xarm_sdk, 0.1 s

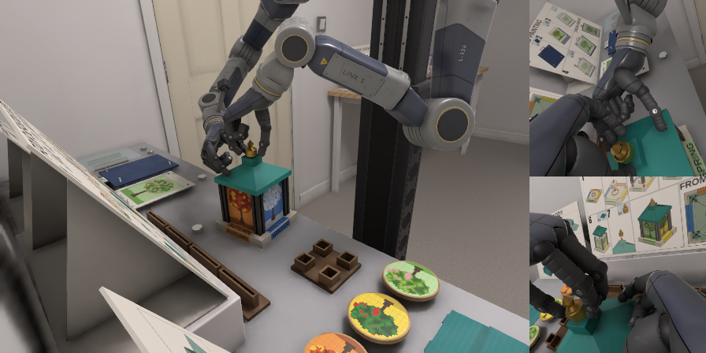R 384 -125 927, -10 88 -47, 99 11 0, 54, tips 18 -1 124, 16 94 125, 7 44 73, -10 41 65, -22 39 58. L 380 -89 970, -1 0 -100, -30 95 0, 35, tips 15 -22 124, 24 -72 125, 7 -72 125, -10 -40 65, -22 -40 58. Base. Camera 814 391 1204, -63 -65 -42, -69 72 -6
right.set_servo_cartesian([384.4, -124.9, 926.6, -179.8, -62.2, 96.0])
right.set_gripper_position(482)
right.move_thumb(18.0, -0.5, 124.5)
right.move_index(16.2, 94.1, 125.3)
right.move_middle(6.6, 43.6, 73.2)
right.move_ring(-10.1, 40.6, 64.5)
right.move_little(-21.6, 39.4, 58.4)
left.set_servo_cartesian([380.5, -89.4, 970.1, 179.7, -0.5, -162.3])
left.set_gripper_position(307)
left.move_thumb(14.9, -22.0, 124.3)
left.move_index(23.5, -71.8, 125.5)
left.move_middle(6.6, -71.5, 125.1)
left.move_ring(-9.8, -40.1, 64.9)
left.move_little(-21.7, -39.8, 57.9)
base.move(0.0, 0.0, 0.0)

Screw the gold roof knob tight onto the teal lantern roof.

right.set_servo_cartesian([384.6, -125.5, 925.1, -179.7, -62.0, 95.9])
right.set_gripper_position(466)
right.move_thumb(15.4, 0.3, 124.5)
right.move_index(15.2, 93.1, 125.3)
right.move_middle(6.6, 43.7, 73.3)
right.move_ring(-10.1, 40.5, 64.6)
right.move_little(-20.7, 39.4, 57.8)
left.set_servo_cartesian([380.3, -89.5, 970.6, 179.9, 0.0, -135.8])
left.set_gripper_position(308)
left.move_thumb(15.1, -21.4, 124.3)
left.move_index(23.5, -71.7, 125.5)
left.move_middle(6.6, -71.4, 125.2)
left.move_ring(-9.9, -40.0, 65.4)
left.move_little(-21.7, -39.8, 58.9)
base.move(-0.1, 0.0, 0.0)
